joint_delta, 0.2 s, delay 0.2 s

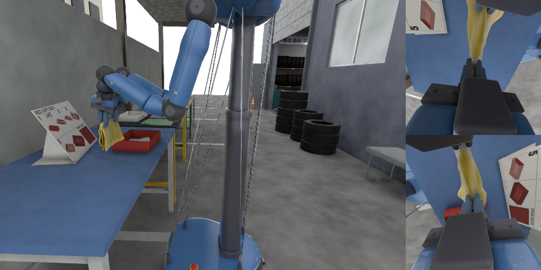R joints -24 12 108 2 -106 -64, 499 -21 1018, 21 14 -97, 98 -4 21, 9. L joints -13 10 111 6 -108 -78, 504 91 1017, 19 -16 -97, -98 5 -20, 10. Torso joints 790. Base. Camera 89 1054 1232, -3 -97 -26, -100 3 3

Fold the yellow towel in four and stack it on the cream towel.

R502499501499500497496 L499501500496500502495 B498401499
